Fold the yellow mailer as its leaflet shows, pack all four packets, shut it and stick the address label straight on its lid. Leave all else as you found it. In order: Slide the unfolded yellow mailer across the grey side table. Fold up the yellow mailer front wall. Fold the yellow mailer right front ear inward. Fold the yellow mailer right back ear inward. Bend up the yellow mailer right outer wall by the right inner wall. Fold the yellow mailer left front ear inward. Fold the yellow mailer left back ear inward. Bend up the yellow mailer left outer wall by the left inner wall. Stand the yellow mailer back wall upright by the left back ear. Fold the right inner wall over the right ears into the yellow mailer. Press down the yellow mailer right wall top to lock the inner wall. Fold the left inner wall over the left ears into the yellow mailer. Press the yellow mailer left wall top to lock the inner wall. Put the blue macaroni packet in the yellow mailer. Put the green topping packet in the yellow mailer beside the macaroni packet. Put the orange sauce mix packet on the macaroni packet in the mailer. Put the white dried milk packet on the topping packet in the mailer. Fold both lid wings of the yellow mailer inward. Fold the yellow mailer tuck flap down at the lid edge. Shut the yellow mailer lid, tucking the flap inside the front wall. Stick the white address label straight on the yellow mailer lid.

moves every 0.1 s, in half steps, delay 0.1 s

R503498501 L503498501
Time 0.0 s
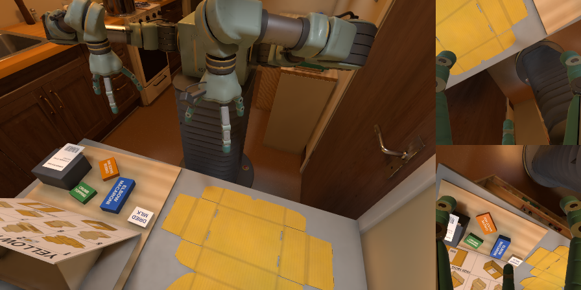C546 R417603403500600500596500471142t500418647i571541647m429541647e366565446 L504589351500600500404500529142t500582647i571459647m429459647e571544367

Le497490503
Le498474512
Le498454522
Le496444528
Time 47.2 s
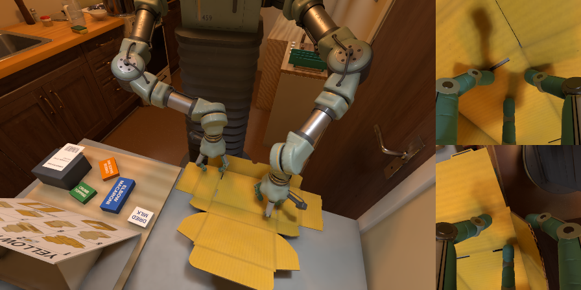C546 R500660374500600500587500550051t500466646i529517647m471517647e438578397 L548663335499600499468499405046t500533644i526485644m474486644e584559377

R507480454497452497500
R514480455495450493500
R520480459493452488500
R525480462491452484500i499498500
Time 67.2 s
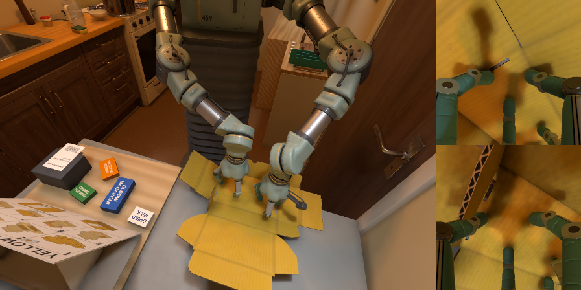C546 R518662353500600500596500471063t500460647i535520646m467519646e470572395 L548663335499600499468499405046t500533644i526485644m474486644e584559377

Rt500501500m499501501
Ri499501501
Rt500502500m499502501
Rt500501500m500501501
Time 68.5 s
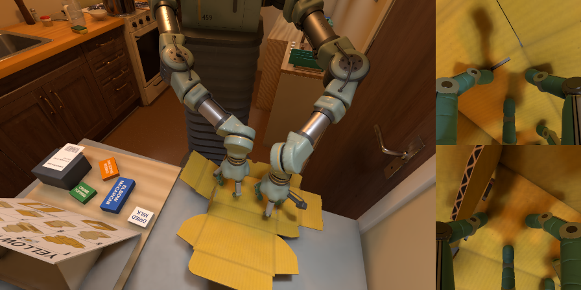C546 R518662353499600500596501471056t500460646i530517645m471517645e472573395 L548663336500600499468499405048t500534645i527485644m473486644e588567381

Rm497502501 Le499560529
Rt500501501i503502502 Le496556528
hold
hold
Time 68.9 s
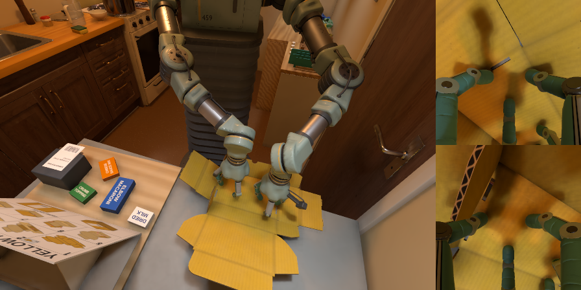C546 R518662353499600500596501471056t500460646i530517645m470517645e472573395 L548663336500600499468499405048t500534645i527485644m473486644e589574385

hold
hold
Rm496502502
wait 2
L504476509
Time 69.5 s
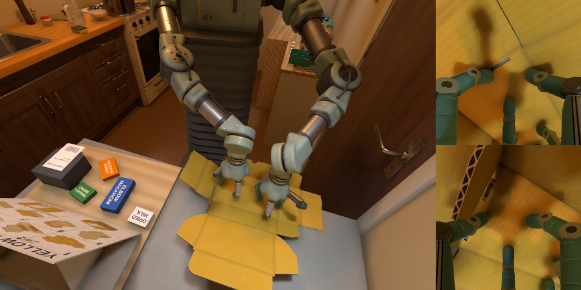C546 R518662353499600500596501471056t500461646i530517645m470517645e472573395 L548663336500600499468499405048t500534645i527485644m473486644e589577386

L504434509
L506398510
L507378508500498500500
L516396519502488499500
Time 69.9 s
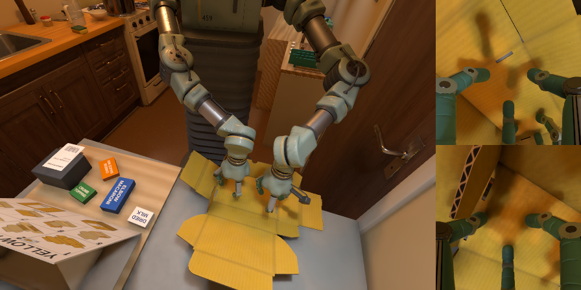C546 R518662352499600500596501471056t500460646i530516645m470516645e472572395 L549654337500600500468500405058t500537646i532482646m469482646e593573386

L527422528502474499500m501500500
L539454538502462499500t500497500i495503499m505503499
L550476544500454500500t500499500i499501500m501500500
L555492551500450500500t500497500i497502500m504502500
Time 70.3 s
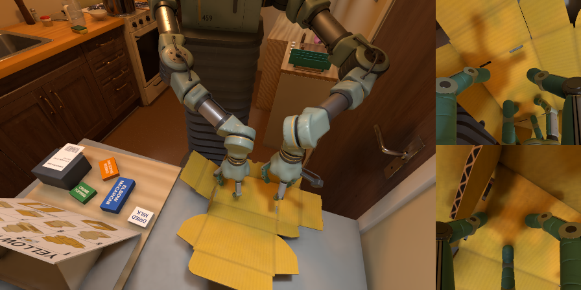C546 R518662352499600500596501471056t500460646i530516645m470516645e472572395 L553642341500600500480500402054t500536646i530483646m471483646e601565387

L558500552500448500500t500500501i501500501m499500501
L559502554500448500500i501499501m499499501
L559504554500448500500t500500501i501499500m498499500
L559504554500448500500t500499500
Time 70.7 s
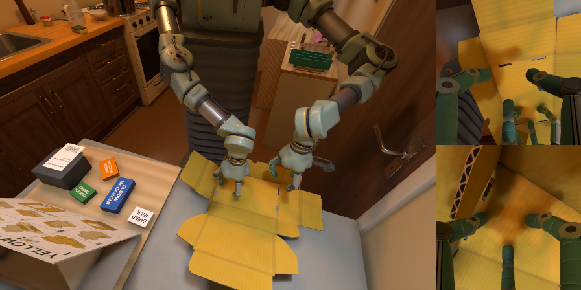C546 R518662352499600500596501471056t500460646i530516645m470516645e472572395 L560642348500600500503500400053t500535647i530483647m471483647e611566393

L558504552500448500500i499500500m500500499
L554510547502448499500m501500500
L547516537500450500500
L536528524500460500500
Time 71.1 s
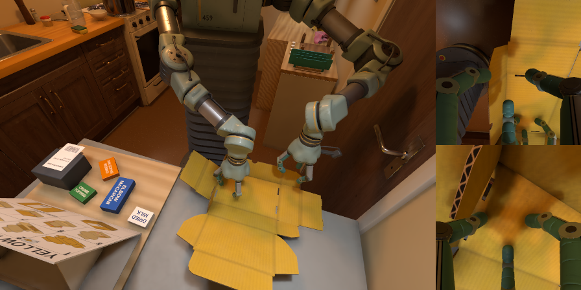C546 R518662352499600500596501471056t500460646i530516645m470516645e472572395 L570644356500600500533500406053t500535647i530483647m470483646e619566401

L526540511500472500500
L513554495
L503564481
L495574472
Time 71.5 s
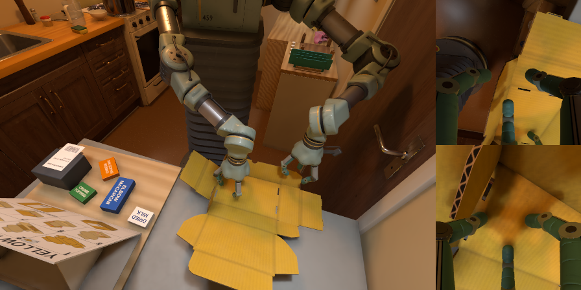C546 R518662352499600500596501471056t500460646i530516645m470516645e472573395 L574650358500600500547500412053t500535647i530483647m471483647e622569405

L489574468
L492556475
L494532485
hold
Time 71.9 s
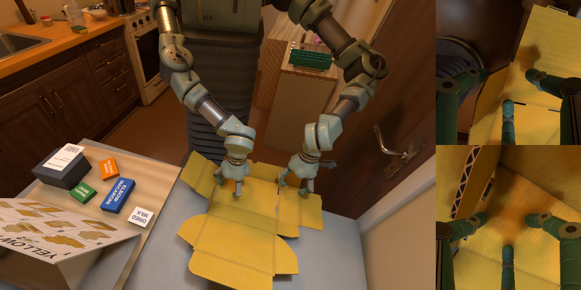C546 R518662352499600500596501471056t500460646i530516645m470516645e472572395 L573660354500600500547500412053t500534647i530483647m471483647e616575403

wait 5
L499500498
hold
hold
hold
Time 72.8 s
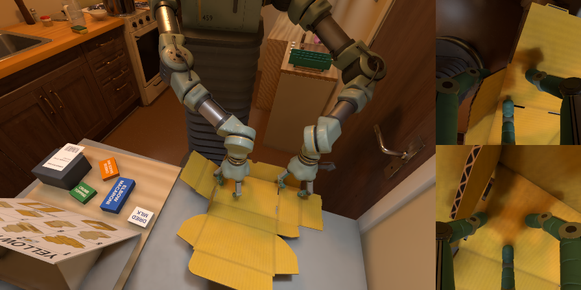C546 R518662352499600500596501471056t500460646i530516645m470516645e472572395 L573661353500600500547500412053t500534647i530483647m471483647e615576403

hold
L490490487500512500500
L481482475500526500500
L470476465500540500500
L466472464500548500500
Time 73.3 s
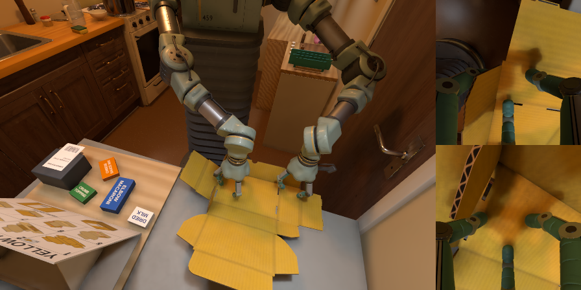C546 R518662352499600500596501471056t500460646i530516645m470516645e472573395 L572660351500600500541500409053t500534647i530483647m471483647e614576402

L459472469500552506500
L457472474501552513500i499501500
L454472482503552518500
L451474490503552523500i498502499
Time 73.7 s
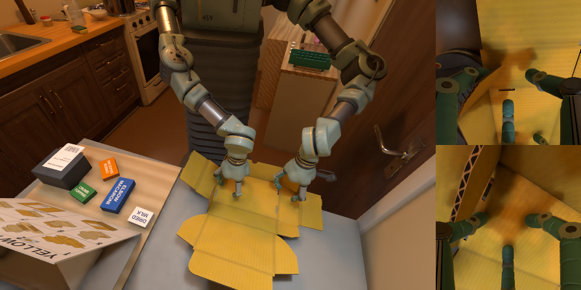C546 R518662352499600500596501471056t500460646i530516645m470516645e472572395 L566656346496600501516501401054t500534647i531482647m471483647e610573397

L449476497501552523500i497502499
L448478504500550526500
L446482511500550526500i496502499
L447486518498550527500
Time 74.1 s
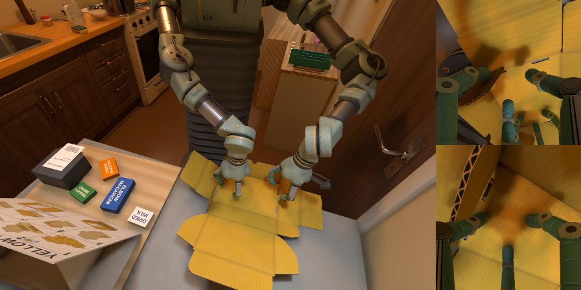C546 R518662352499600500596501471056t500460646i530516645m470516645e472572395 L560653346487599503492502400054t500534647i531482647m471483647e609572395

L450490525495550526500
L453494532495550526500
L459498536494546526500i497501499
L461502542494542528500
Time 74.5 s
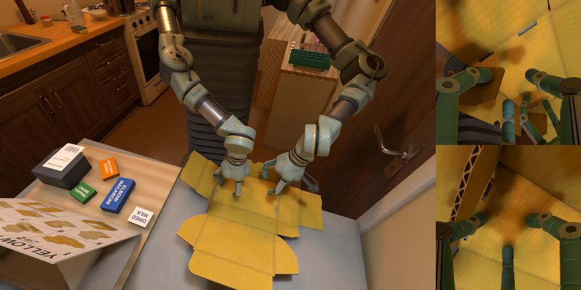C546 R518662352499600500596501471056t500460646i530516645m470516645e472572395 L552652349475597507467498406052t500534647i530483647m471483647e609573396

L466506544498530527500
L471510546502516525500
L479512543504506520500i498500500
L486514540504502516500
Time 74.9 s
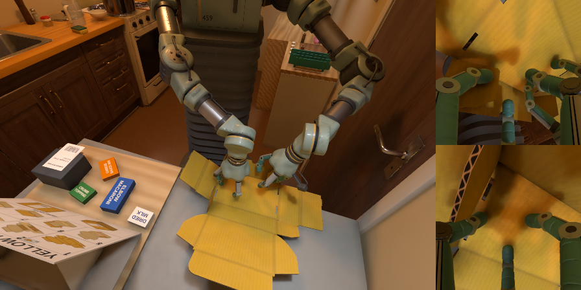C546 R518662352499600500596501471056t500460646i530516645m470516645e472572395 L545653356462592511451490414051t500534647i528484646m471483647e611575399

L492510529503500512500
Li500499501
Li500498501
Li501498501
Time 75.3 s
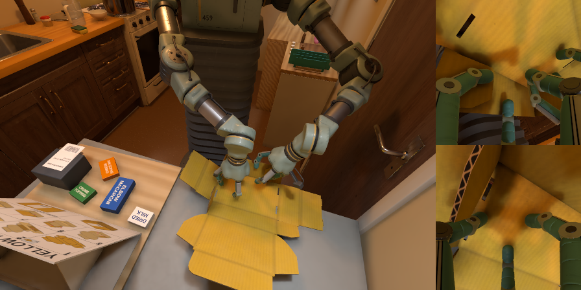C546 R518662352499600500596501471056t500460646i530516645m470516645e472572395 L544654360456589512451488414051t500534647i528484646m471483647e613578402

hold
Li501498500
hold
hold
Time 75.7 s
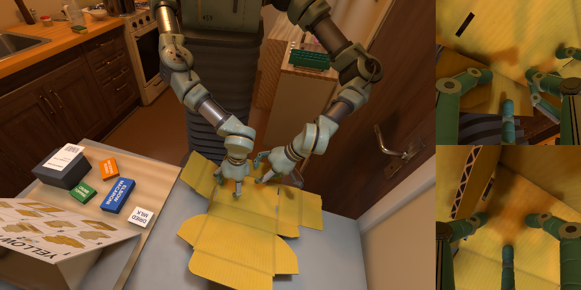C546 R518662352499600500596501471056t500460646i530516645m470516645e472572395 L544654360456589512451488414051t500534647i528484647m471483647e613578403

L501500502i502498500
L501502502
Li502497501
hold
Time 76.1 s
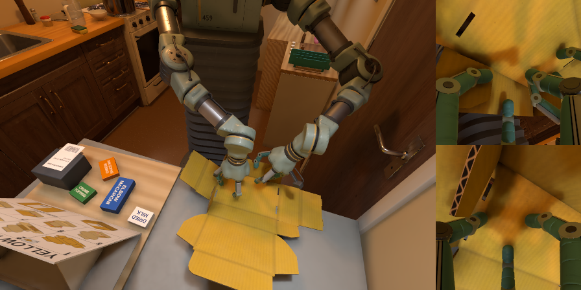C546 R518662352499600500596501471056t500460646i530516645m470516645e472572395 L544654360456589512451488414052t500534647i528484646m471483647e613578403

Li502497501
hold
hold
L506474482498500490500i503497501
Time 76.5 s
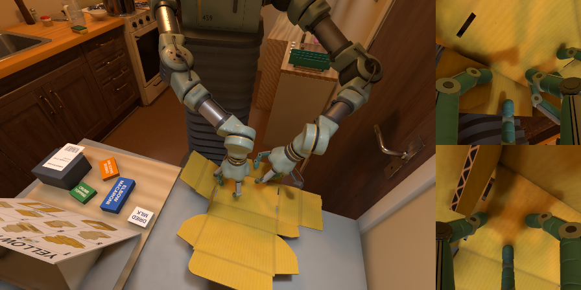C546 R518662352499600500596501471056t500460646i530516645m470516645e472572395 L544654360456589512451488414052t500534647i529483646m471483647e613578403

L513446464497498482500t500501500i504496501m498499500
L520418449496492476500
L525406444499482472500t500503500i504497500m497498500
L527404450502472473500i501500500
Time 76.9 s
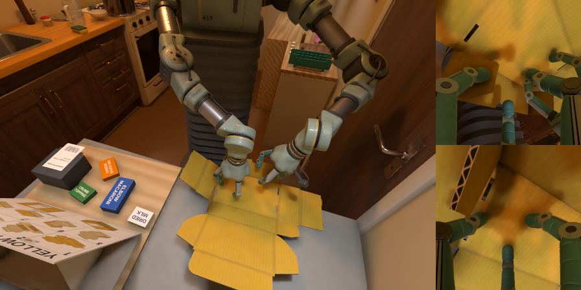C546 R518662352499600500596501471056t500460646i530516645m470516645e472572395 L547647355463592511452491413057t500535647i532480647m469482647e613574400

L527410454505462476500t500503500i501501499m498499500
L526432457508456488500
L522456459508452499500m498500500
L518480460509450507500
